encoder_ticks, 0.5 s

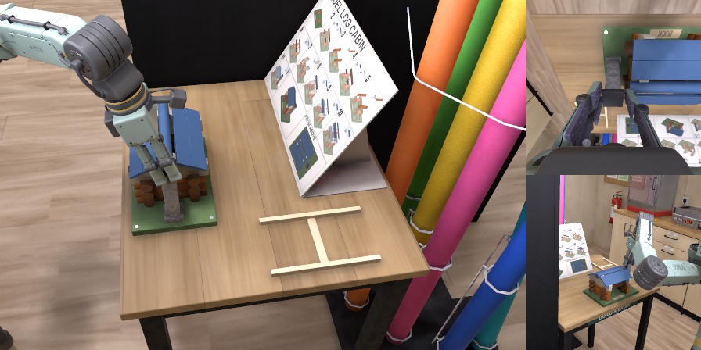R joints -86 98 59 135 -107 -94 134, 566 78 159, 26 -4 -96, 12 99 -1, 38. Torso joints 619. Base. Camera 536 -541 773, 22 65 -73, 96 -29 3
1065,3165,2721,3586,825,978,3570,38,619,0,0,2048

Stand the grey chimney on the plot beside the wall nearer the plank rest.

1083,3197,2669,3547,775,949,3567,70,620,0,0,2048
